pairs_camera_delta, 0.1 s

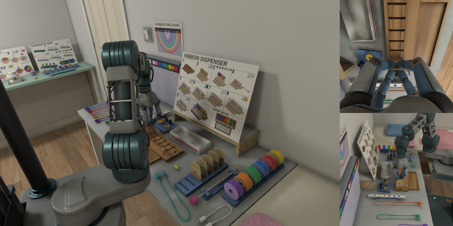R -98 41 1056, 8 87 48, -99 0 16, 14, tips 0 -17 156, 16 0 157, 0 16 157, -16 0 157. Base. Camera 605, -9 -88 -46

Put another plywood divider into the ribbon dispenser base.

position x=+5 y=-13 z=-20 rotation rx=+0.3 ry=+3.1 rz=+1.6 grip=+3 thumb thumb_x=+0 thumb_y=-2 thumb_z=+0 index index_x=+1 index_y=+0 index_z=+0 middle middle_x=+0 middle_y=+1 middle_z=+0 ring ring_x=-2 ring_y=+0 ring_z=+0 | base forward=+0 left=+0 turn_left=+0.0
